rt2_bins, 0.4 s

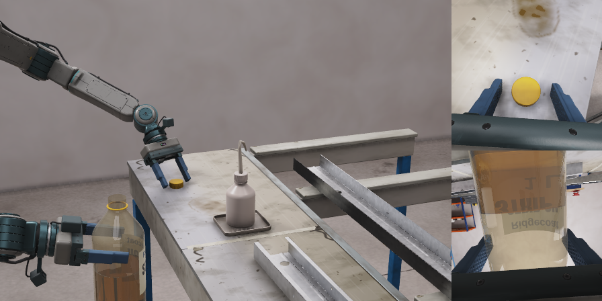R 737 -39 1111, 78 60 -18, -61 79 0, 97. L 478 623 953, 64 -30 -71, -42 -91 0, 68. Camera 1484 -1106 1771, -41 84 -34, 90 44 0

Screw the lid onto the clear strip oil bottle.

0 128 128 128 128 128 128 53 128 128 129 128 128 128 191
